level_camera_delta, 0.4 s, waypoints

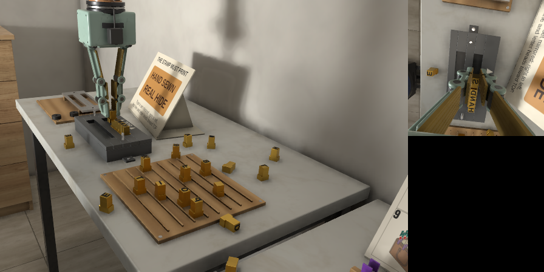R -230 292 924, 0 100 0, 82 -1 57, 15. Camera 369, 2 36 93, 100 -6 0

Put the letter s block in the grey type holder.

R502514498500500500485
